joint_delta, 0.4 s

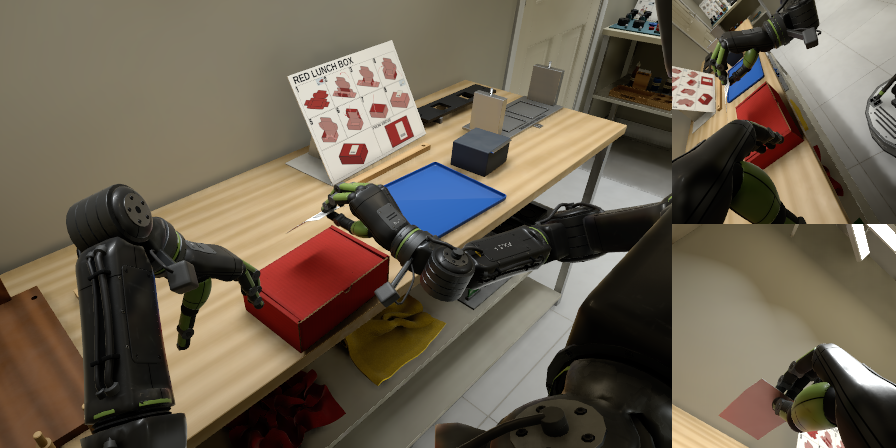R joints 46 25 -73 114 -49 -74 83, 548 -22 1015, 91 5 -40, 40 2 91, 0, tips 15 43 123, 21 55 124, 4 55 124, -12 52 121, -27 54 109. L joints 59 40 -32 87 89 -103 -50, 491 234 989, 0 7 -100, -5 100 7, 96, tips 15 12 123, 21 -105 125, 4 -106 125, -12 -107 122, -28 -104 103. Torso joints 402. Base. Camera 28 435 1482, 61 -54 -58, -68 -73 -3

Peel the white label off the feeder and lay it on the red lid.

R501496499496500500498501t500504499i499496499m500498499r500500500l500500500 L499502501498501500496500t500500500i500498500m500500500r500500500l500499500 B500499500
